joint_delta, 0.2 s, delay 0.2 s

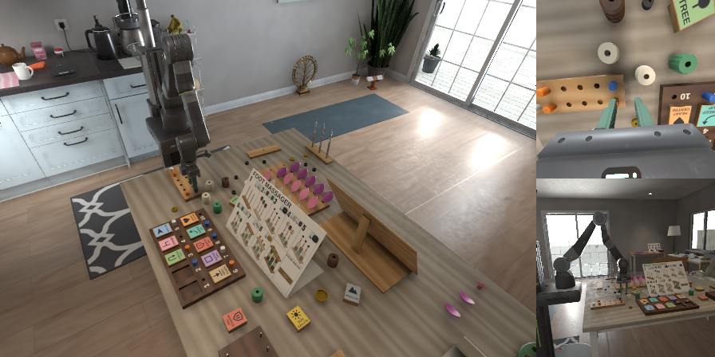R joints 4 49 98 0 33 -94, 500 -95 98, 0 0 -100, 100 1 0, 31. Torso joints 532. Base. Camera 1558 -399 1042, -63 43 -65, 54 84 3

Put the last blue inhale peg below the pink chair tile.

R477523551497427524500 B500500500
